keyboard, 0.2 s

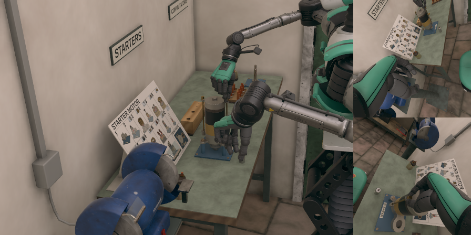R 152 715 1629, 1 100 0, -54 1 -84, 0, tips 14 36 124, 16 57 126, 7 44 64, -9 41 58, -21 40 52. L 123 613 1045, 0 100 1, 38 1 -92, 24, tips 15 -27 124, 23 -67 125, 6 -66 125, -10 -41 66, -21 -39 60. Base. Camera 956, -2 44 90, 100 5 0

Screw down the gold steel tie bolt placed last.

R> e16 thumb 1 -1 0 middle 0 1 -1 ring 0 2 -1
